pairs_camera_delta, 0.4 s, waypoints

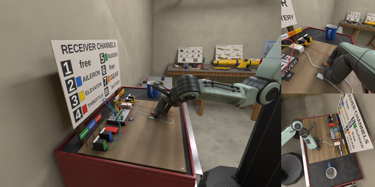R 74 104 650, -43 78 45, 26 -37 89, 0, tips 23 41 128, 25 67 131, 8 52 78, -13 50 70. Camera 345, -2 -92 -38

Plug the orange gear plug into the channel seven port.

position x=-2 y=-20 z=-6 rotation rx=+0.1 ry=+0.1 rz=-0.2 grip=+1 thumb thumb_x=+0 thumb_y=+4 thumb_z=-1 index index_x=+1 index_y=-4 index_z=-2 middle middle_x=+0 middle_y=+1 middle_z=-2 ring ring_x=+0 ring_y=+1 ring_z=-2
